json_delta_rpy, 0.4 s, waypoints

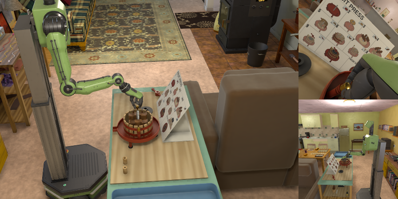R 484 -289 162, 0 -13 -99, 98 -20 2, 5, tips 16 33 125, 16 60 125, 7 45 62, -10 43 55. Base. Camera 263 -1842 1292, 15 81 -57, 98 -20 -1

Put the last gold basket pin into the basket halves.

{"arm": {"position": {"x": 0.0, "y": -0.4, "z": -0.8}, "rotation": {"roll": 0.0, "pitch": 0.1, "yaw": 0.0}, "grip": 0.08, "thumb": {"thumb_x": -0.1, "thumb_y": -2.5, "thumb_z": 0.2}, "index": {"index_x": 0.1, "index_y": 2.1, "index_z": 0.0}, "middle": {"middle_x": 0.0, "middle_y": 0.1, "middle_z": 0.0}, "ring": {"ring_x": 0.0, "ring_y": 0.0, "ring_z": -0.1}}}
